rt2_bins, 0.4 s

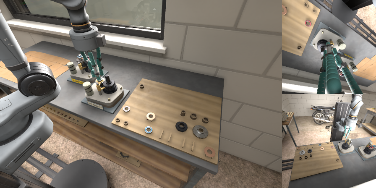R 396 -139 186, -1 0 -100, -96 28 1, 27. Base. Camera 27 -550 557, 63 33 -70, 43 -90 -4

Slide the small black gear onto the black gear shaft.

0 128 128 128 128 128 128 202 128 57 128
